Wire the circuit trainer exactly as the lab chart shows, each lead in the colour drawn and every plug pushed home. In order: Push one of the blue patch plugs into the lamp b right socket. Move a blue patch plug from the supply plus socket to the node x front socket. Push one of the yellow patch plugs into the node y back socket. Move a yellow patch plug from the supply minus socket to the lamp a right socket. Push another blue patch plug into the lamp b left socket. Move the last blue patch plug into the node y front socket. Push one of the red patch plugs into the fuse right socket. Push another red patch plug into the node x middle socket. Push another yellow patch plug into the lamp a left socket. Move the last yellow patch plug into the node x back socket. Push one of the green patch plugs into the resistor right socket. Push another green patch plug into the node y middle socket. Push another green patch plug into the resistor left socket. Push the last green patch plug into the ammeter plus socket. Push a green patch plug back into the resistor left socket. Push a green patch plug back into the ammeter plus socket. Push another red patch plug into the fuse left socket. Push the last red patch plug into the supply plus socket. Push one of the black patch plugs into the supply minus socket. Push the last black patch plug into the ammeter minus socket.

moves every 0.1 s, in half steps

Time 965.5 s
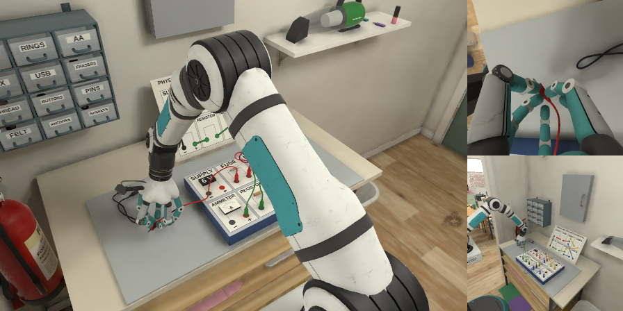C539 R449691408485596475549529582050t500474632i510498640m521530645r478529645l489498640e500558367

hold
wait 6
Rm496493502r505494502
hold
Rm496493502r505494502
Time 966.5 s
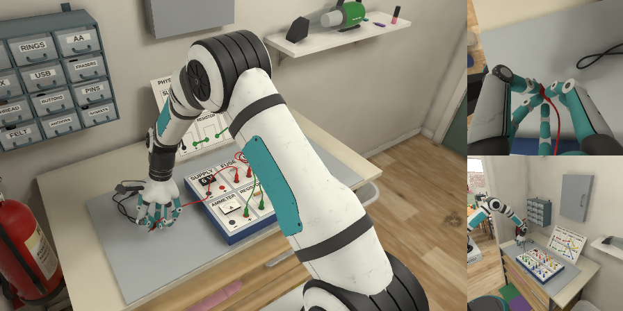C539 R449691408485596475549529582046t500474632i510498640m520527649r480527649l489498640e500558367

Rm495494501r505493501
Rm495494501r505493501
Rm495494501r505493501
Rm495493500r505493500
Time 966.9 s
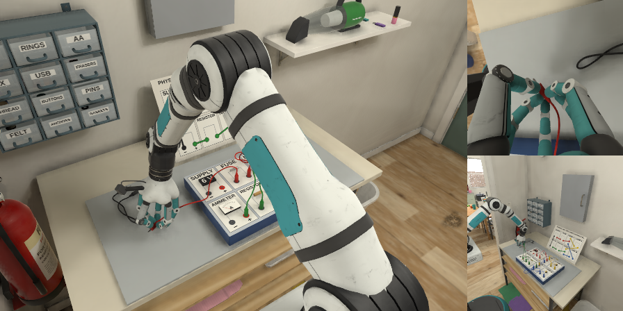C539 R449691408485596475549529582034t500474632i510498640m515520650r486520650l489498640e500558367

hold
hold
Rm494491498r506491498
Rm494491497r506491497
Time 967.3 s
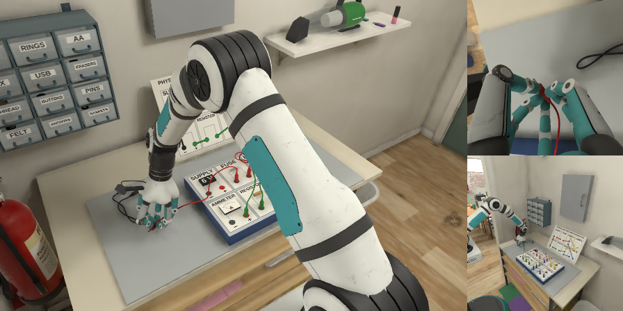C539 R449691408485596475549529582023t500474632i510498640m510513649r490513649l489498640e500558367

Rm494491497r506491497
Rm496495498r504494497
Rr507491495
Rm494493496r509489493
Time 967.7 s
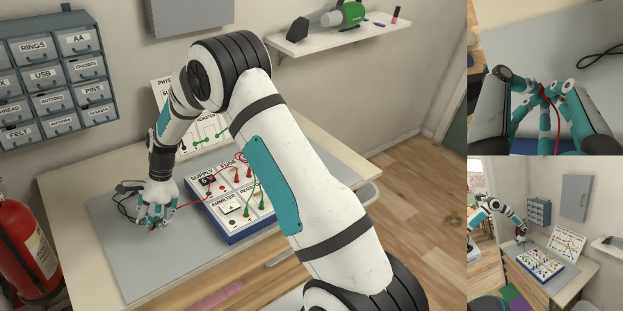C539 R449691408485596475549529582017t500474632i510497640m508510649r493510648l489497640e500558367

hold
Rm497496498r503497498
Rm495495496r504495496
Rm493493494r506494495
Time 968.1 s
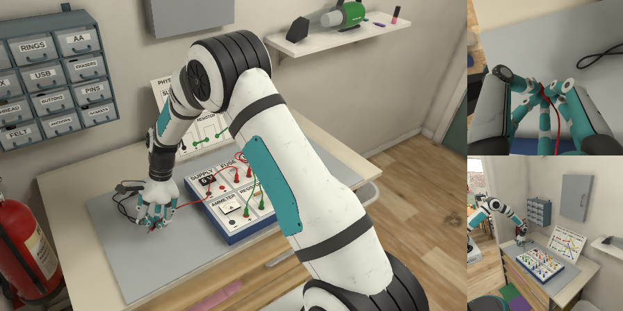C539 R449691408485596475549529582016t500474632i510496640m507509648r493509648l489496640e500558367

Rm491492493r508491493
Rm490490492r510489491
Rm489489491r512488490
Rt500499507i490504493m488488490
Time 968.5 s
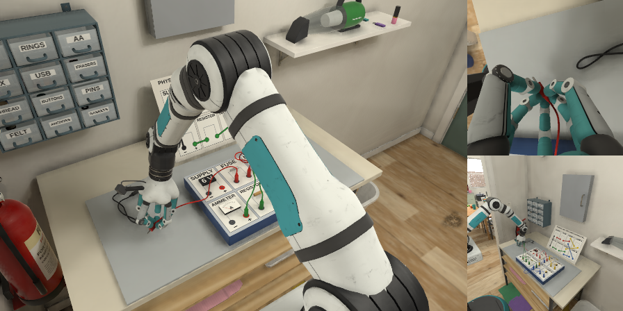C539 R449691408485596475549529582014t500474633i510495640m506508647r494508647l489496640e500558367

Rt500509505
Rt500510505m487489490r512489491l510505493
Rt500510504
Rt500510503r513490491
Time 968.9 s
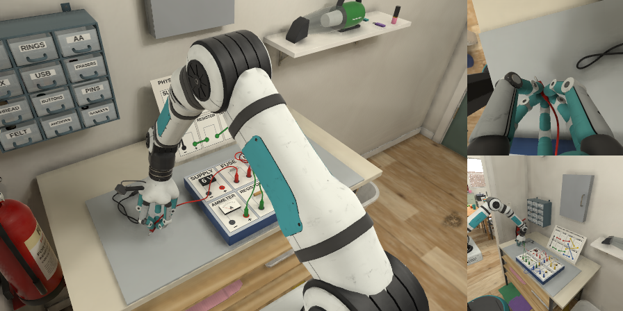C539 R449691408485596475549529582009t500481640i510495640m505507647r494508647l489496641e500558367

Rt500510503l510504493
Rt500510502r513489490
Rt500500502m500499499r500498499
Rt500490503
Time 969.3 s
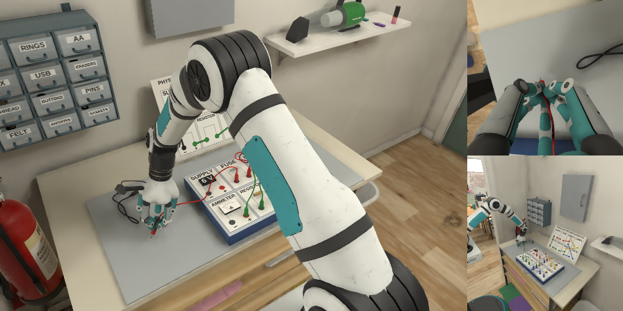C539 R449691408485596475549529582008t500484647i509496639m506508647r495508647l489497640e500558367

Rt500486501
Rm499498499
Rt500500499
Rt500506499i491503494
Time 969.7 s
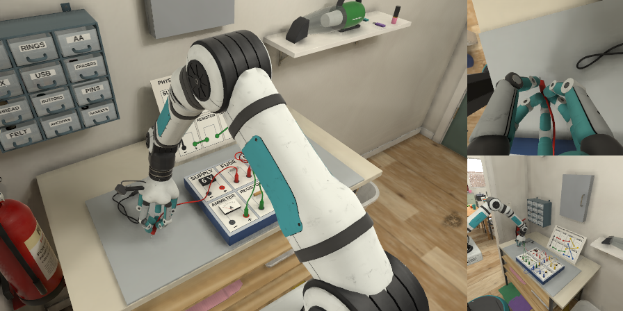C539 R449691408485596475549529582017t500472648i509497639m506509647r494509648l490497640e500558367

Rt500507499
Ri507498501l493498500
Ri508498500
Rt500501500l492497500
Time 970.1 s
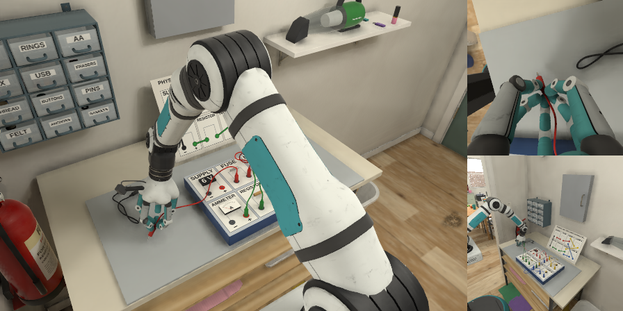C539 R449691408485596475549529582010t500479647i514495639m506507647r494507647l485496639e500558367

Ri510498505l492497505
Ri502500504l499499503
Ri497501502l504501502
Ri496501502l504501501
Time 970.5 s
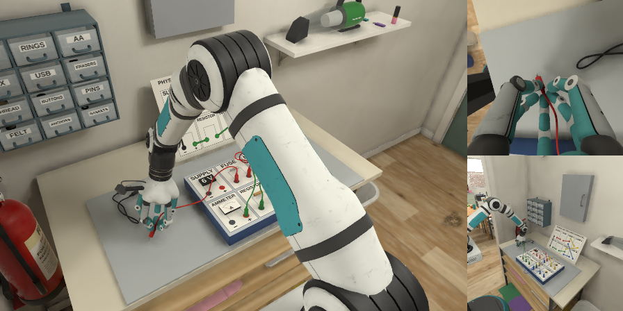C539 R449691408485596475549529582010t500480647i517495643m507506647r493506647l483494643e500558367

Ri498500502l503501502
Ri501500503r502500500l500500503
Ri501500502l499500503
hold
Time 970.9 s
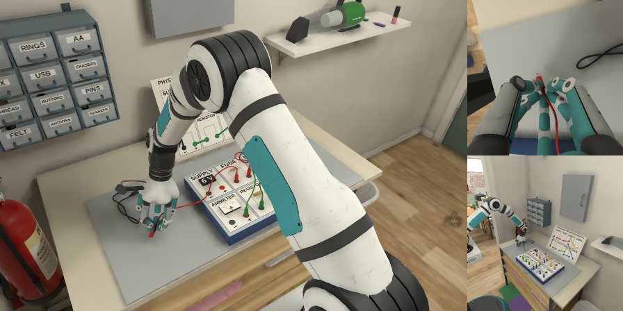C539 R449691408485596475549529582010t500480647i517495646m507507647r493507647l483494646e500558367

hold
hold
Rt500513499i492502500m497498498r503498498l508502500
hold
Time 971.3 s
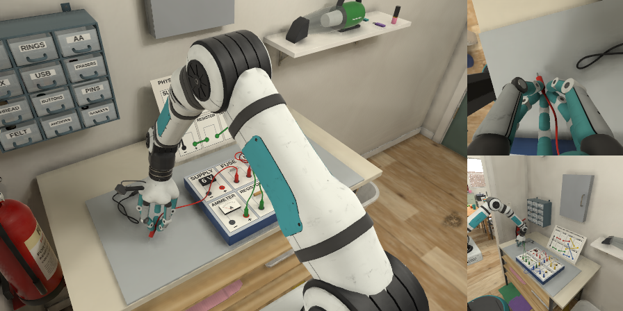C539 R449691408485596475549529582006t500485647i515495647m506506647r494506647l485495647e500558367

Rt500512499i492502499l508503499
Rt500509498i492503498l508503498
Rt500512496r504495496
Rt500515493r505493494
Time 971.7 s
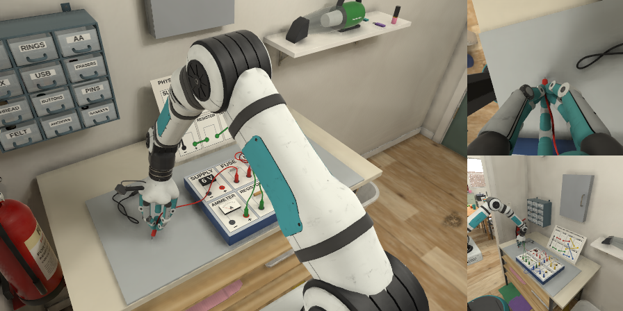C539 R449691408485596475549529582003t500492648i512497648m505508647r495509648l488497648e500558367

Rt500516490r506491493
Rt500516488m497495497r506487491
Rt500515487m496491496r507484490
Rt500513487m495488493r506484490
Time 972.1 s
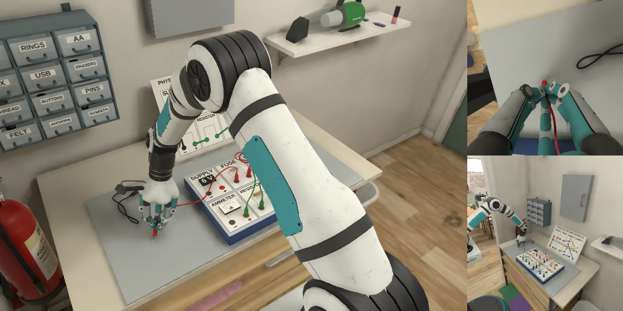C539 R449691408485596475549529582002t500492646i512497648m505508647r495508647l489498648e500558367

hold
hold
Rt500504500m498498498r502498499l505502497
R501500498504500499500t500507500m498497498r503497499l508503495
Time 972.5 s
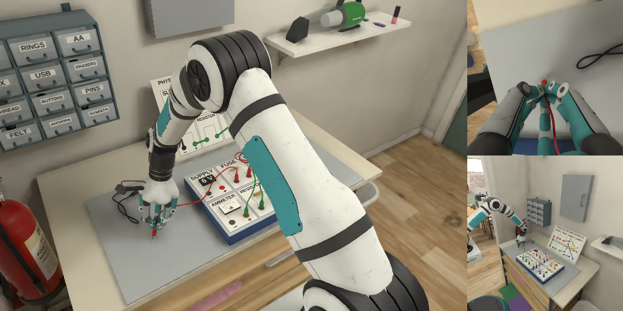C539 R449691408485596475549529582002t500490646i511496648m505507646r495507646l491497647e500558367

R501504496509500495500t500513497m497495497r504495499l511504493
R500504492512500492500t500514496m495492496r505492497l512505492
R497504490516500489500t500515493m494489494r505489494l514504491
R494504487516500489500t500514491m494486492r506486491l515503490
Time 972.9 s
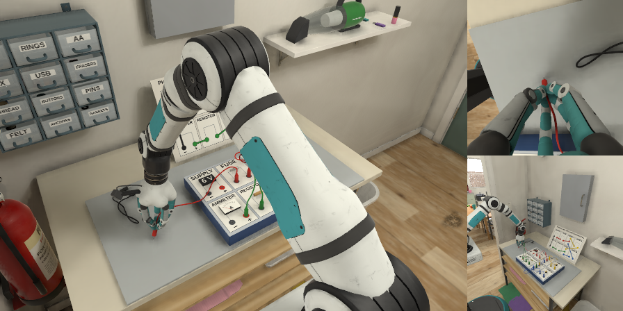C539 R449691408491598485551518584002t500494649i512498648m505509648r495509648l492500646e499556364

R493504483514500490500
R495504481514500490500t500495498m497492495r500495496l502498499
R495504481516500491500t500492498m495490493r499494496l502497500
R495504483512500492500t500492498m494488492r498493496l503497500
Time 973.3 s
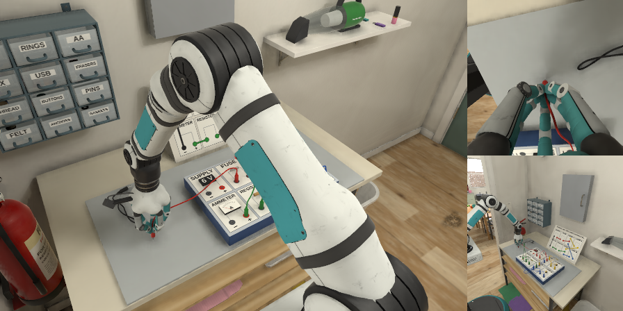C539 R447691405497600496551505586002t500487646i510496648m505505646r495506645l491496647e496553359

Rt500500495i494503496m492488491r500491495l506499498
Rt500509495i491505494m492490492r502493496l509503496
Rt500514497i488508492m491492493r503499499l512508493
hold
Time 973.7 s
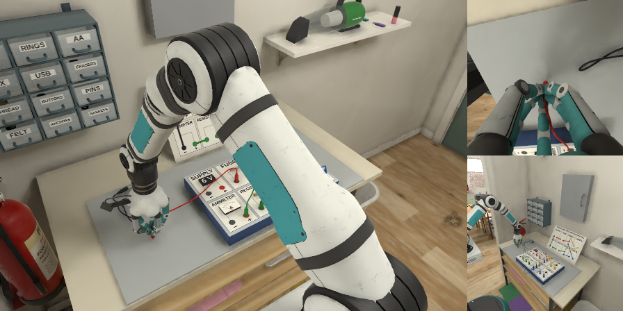C539 R447691404498600497551504586001t500489646i508497646m503505645r493505646l490495648e495553357

Ri495504498m501502502r505502500l507508495
Rt500505499m502500501r509500499l508507494
Rt500507498i497500498m503497500r512497497l510507493
Rt500507498i494498497m502493498r512495496l512505492
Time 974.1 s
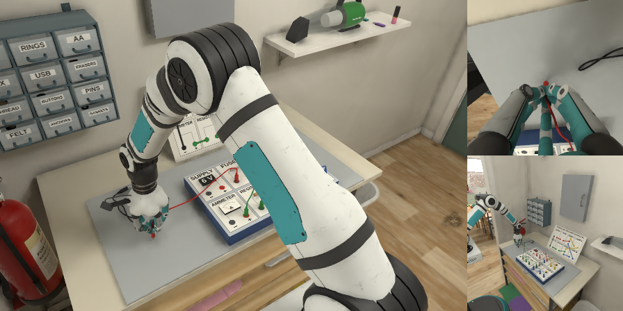C539 R447691404498600497551504586003t500493647i510499647m507509648r497510648l491500646e495552357

Rt500508496i491497495m499490495r511491493l514502491
Rt500509495i487497493m495487493r507486491l514499491
Rt500509493i485499491m489487490r501485492l515496491
hold
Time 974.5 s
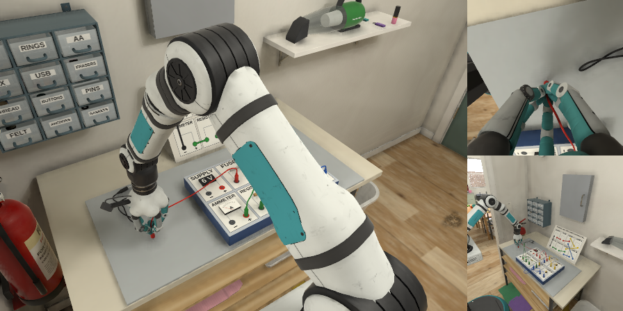C539 R447692404498600497551504586002t500492647i509494647m510504647r500508646l494500645e495553357

Rt500502498i495505497m491500497r494495498l500497501
Rt500504497i493510495m486501496r491495499l500496501
Rt500507495i490514493m484500494r489494498l500496501
Rt500510494i490514493m483497491r492491496l504496500
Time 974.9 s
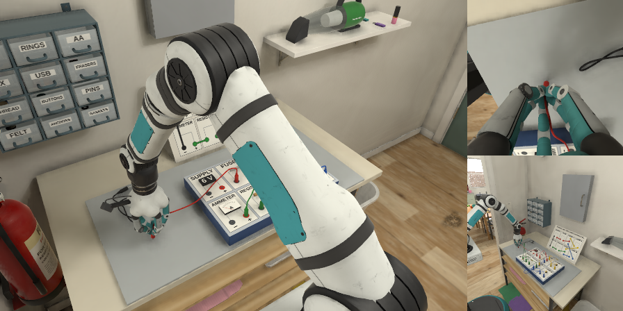C539 R447692404498600497551504586004t500493645i506502645m500510646r489506647l490495648e495553357

Rt500511494i489510492m487492490r499490494l508499497
Ri492501496m494486490r510491493l511503494
hold
Rt500497502i503491503m511494503r511502500l503504497
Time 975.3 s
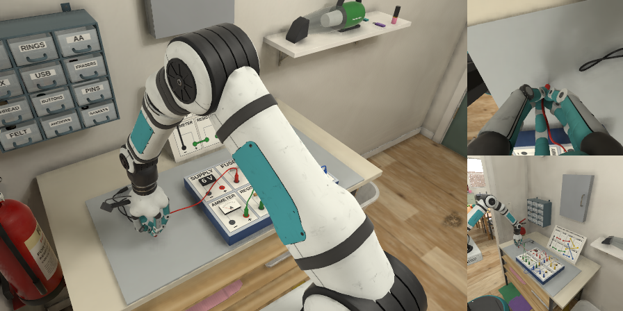C539 R447692404498600497551504586006t500495645i503505643m493511643r485503646l491493648e495553357

Rt500498501
Rl504505497
Ri501492501m510492500r514500496l506506496
Rt500504498i500491500m510492500r517498494l509509494
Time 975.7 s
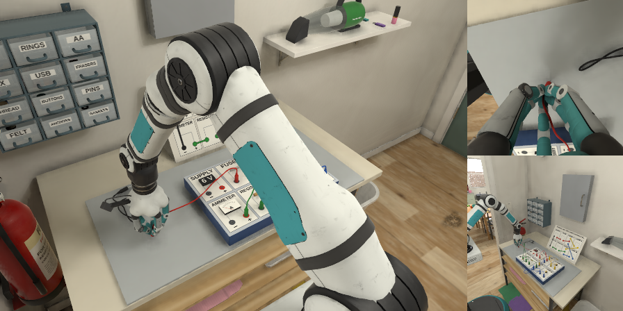C539 R447691404498600497551504586002t500490647i508497646m502506646r493507647l490494648e495552357

Rt500508496i498492499m510492499r515498494l512512491
Rt500512494i495496497m506492498r509496496l513512490
Rt500511494i494502497m497494496r502492495l513509490
hold
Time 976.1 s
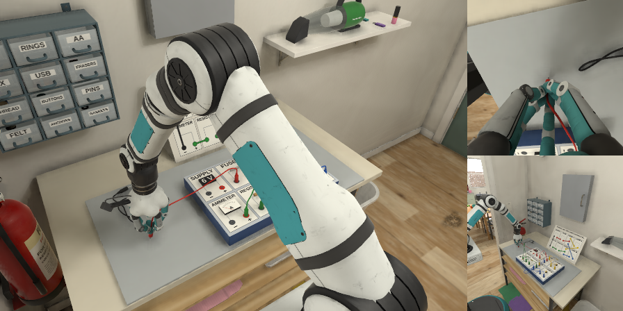C539 R447692404498600497551504586005t500493646i510492647m514502647r504510645l495505643e495553357

Rt500501499i496506498m489503498r490493500l499493502
Rt500497500i501504499m488506498r486497502l497493504
Rt500494500m490508499r488498502l494492503
Rt500493499m491510499r490499501l494490502
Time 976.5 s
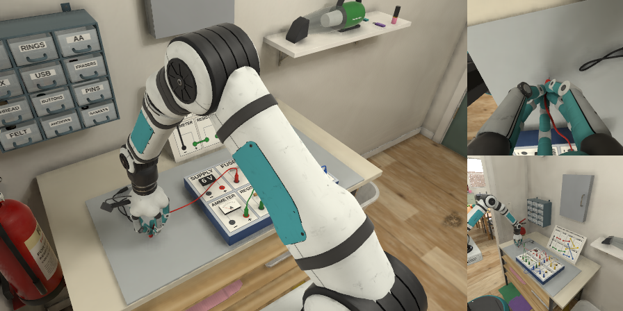C539 R447692404498600497551504586005t500491646i513494648m506509647r493509647l490498647e495553357

Rt500496500m493509498r497501500l495490500
Rt500499501i499501499m499504500r501501500l497496500
Rt500502501m504497501l500502500
Rm505494501r504500499l502505499
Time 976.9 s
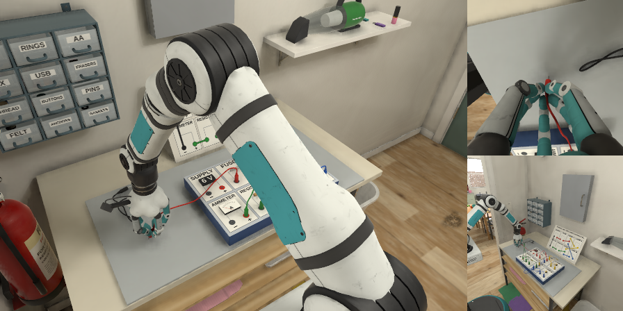C539 R447692404498600497551504586011t500487647i512496647m504514647r491510647l486493647e495553357

Rm504495500r503500499
Rm502497500
hold
hold
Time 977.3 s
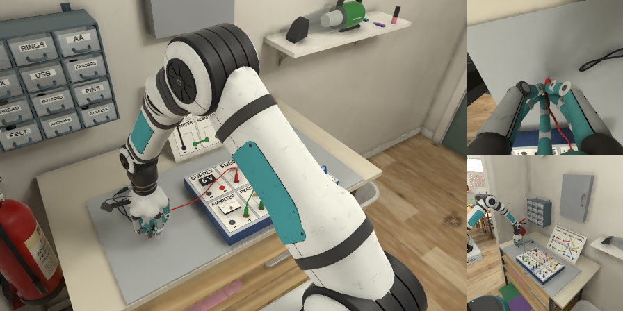C539 R447692404498600497551504586009t500488647i512496647m507511647r492510647l487495647e495553357

Rt500506499i494502499m496494499r504495499l507503498
Rm496494498
hold
Ri494501498m496493496
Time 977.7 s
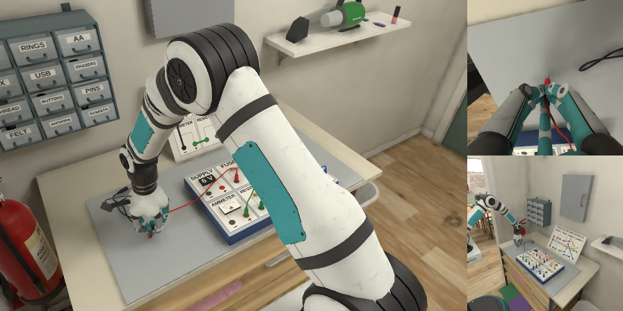C539 R447692404498600497551504586004t500491647i509498647m505508647r494509648l489498647e495553357

Ri492502496m494490494r505494496
Rt500505497i489502494m493488492r507491493l507501497
Rt500507495i486503493m492487491r509489491l511502496
Rt500510493i485504491m492486490r510488490l512502495
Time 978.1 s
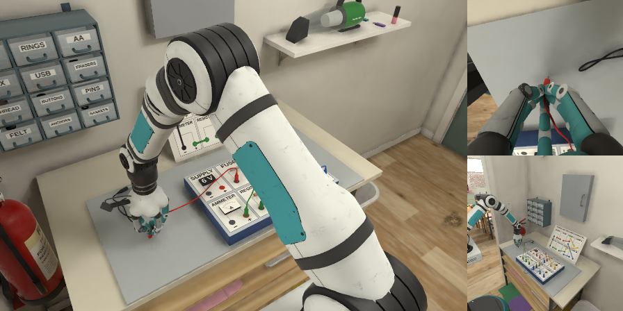C539 R447692404498600497551504586002t500490647i508497647m505506646r494507647l490496648e495553357

Rt500513492i484504490r512488490l513503493
hold
hold
R509474504t500504499i496502497m499498499r503497498l504502497
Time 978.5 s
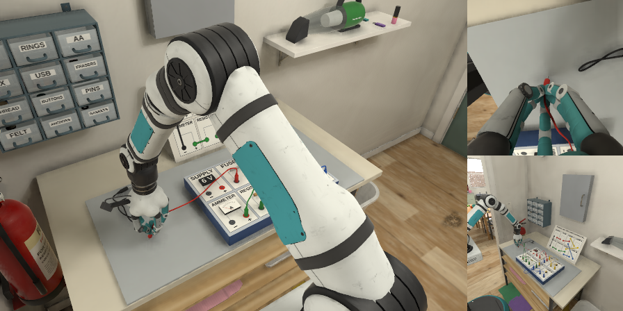C539 R447691404498600497551504586001t500491647i508497647m505506646r495507647l491497648e495553357

R515444510500502500500t500506498i494503495m497498498r504495497l506503495
R519418516502506499500t500509496i494503495m496497496r506493494l508504494
R523408516502510499500t500512494i491504493m494495495r507491493l510504493
R527402524499514498500t500513492i489504493m493492493r508489491l513505491
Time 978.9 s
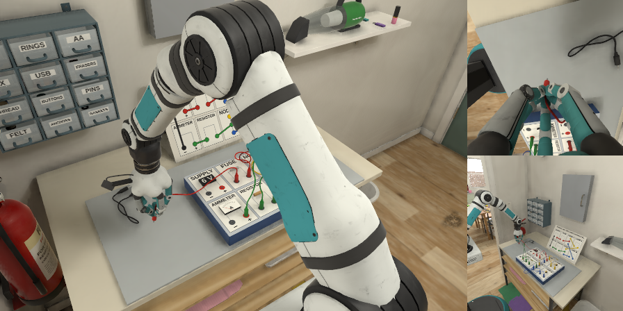C539 R450677407498600498555503584002t500492647i508498646m505508647r495509647l491498646e502544353

R535404530499514498500t500513491i487504493m491489491r509486489l515504490
R544410538499516498500
R550416544499516498500
R556424551500518500500t500501499i498499499m498496499r502495498l504500499
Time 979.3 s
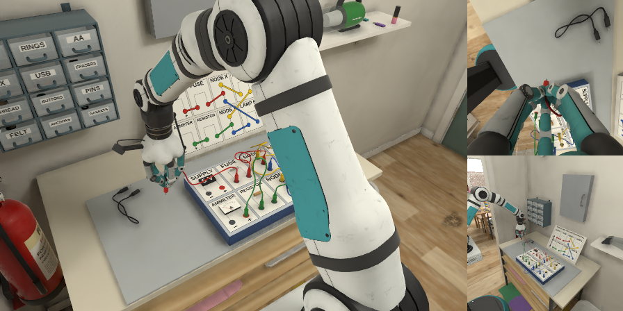C539 R460655416499600498565503576002t500493646i508498646m505508646r495509647l491498646e511537350

R560430552502518499500t500502498i496499498m496494498r503492497l506500498
R562432553501518498500t500504497i494499497m495492496r504489495l509500497
R562430553501518498500t500507496i492500496m493490494r505488494l512501495
R562432553499518498500t500510494i490502495m491489492r507487492l513503494
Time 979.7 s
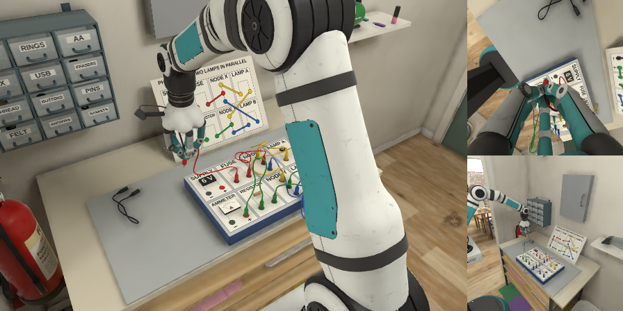C539 R473641428499600499575502566001t500490647i508496647m506506647r495506647l492496648e519534349

R563434555499518498500t500513493i488503493m490488490r508486490l515505491
R568448558501518498500
R570472559502516499500
R561520549502516499500
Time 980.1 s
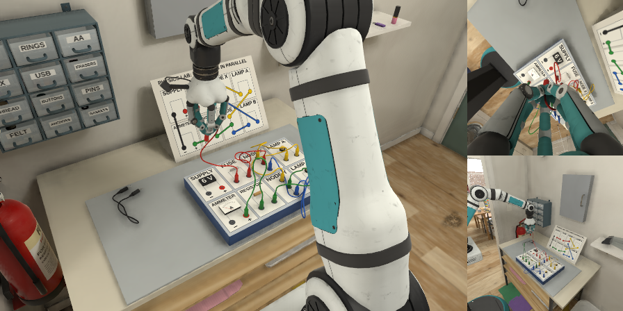C539 R487632441499600499583501556001t500491647i508496647m505506647r495507647l492496648e524534352

R549564536502514499500
R533592522501512498500
R523598514502510499500
R512600507
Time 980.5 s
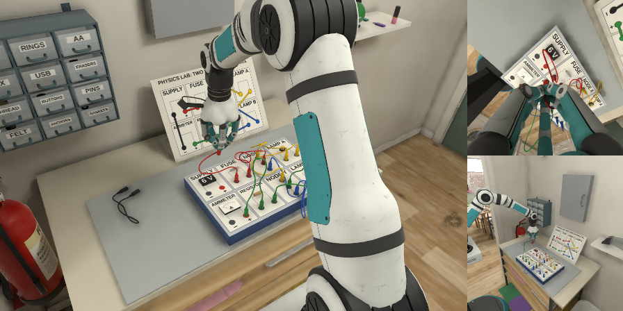C539 R493652446500600500587500549001t500491647i508496647m506506647r495507647l492496648e524539360

R507596502
R504586499
R502572499
R501556498
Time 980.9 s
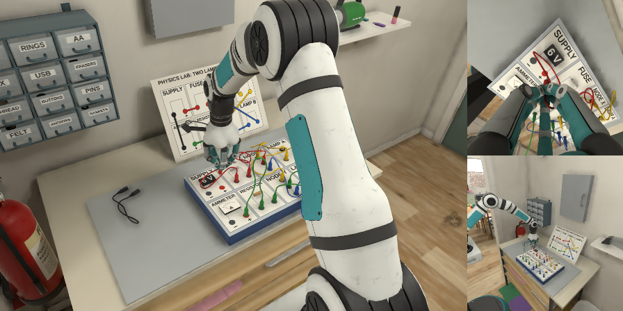C539 R494670446500600500587500549001t500491647i508496647m506506647r495507647l492496648e522546368

R501540498
R501520498
hold
hold
R503506497
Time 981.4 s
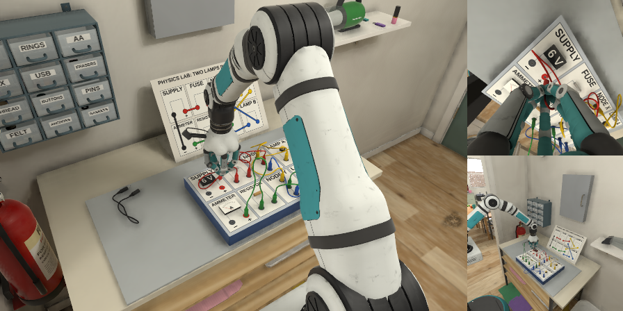C539 R494674446500600500587500549001t500491647i508496647m506506647r495507647l492496648e521549369

R507512494
R508516492
R508516492
R507514494
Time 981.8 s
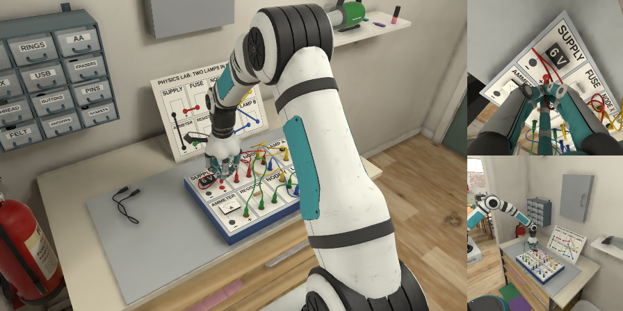C539 R495678444500600500587500549001t500491647i508496647m506506647r495507647l492496648e521549370

hold
R502500499
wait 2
R502500499
R504502499
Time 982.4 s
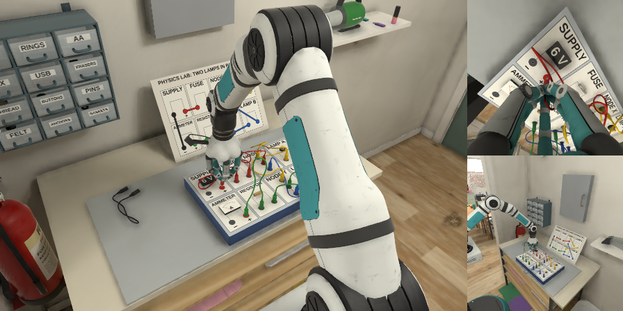C539 R495679444500600500587500549001t500491647i508496647m506506647r495507647l492496648e521550371

R504502499
R504502499
R504502499
R504502499
